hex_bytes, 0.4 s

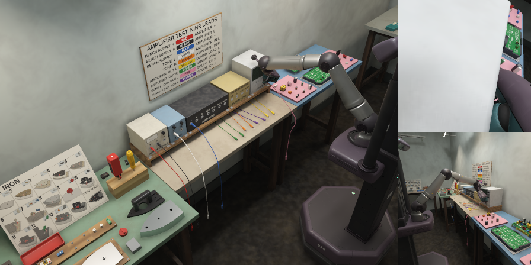R 335 1209 1831, -19 97 13, 76 7 65, 0, tips 17 35 106, 19 55 109, 6 44 63, -10 43 56, -22 42 51. Base. Camera 2113, -4 65 76, 100 6 0

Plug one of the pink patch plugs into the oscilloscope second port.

87D7DC810800800800FFF80682E7DA80D7CE7D580080C7EE800800800800800800800800800
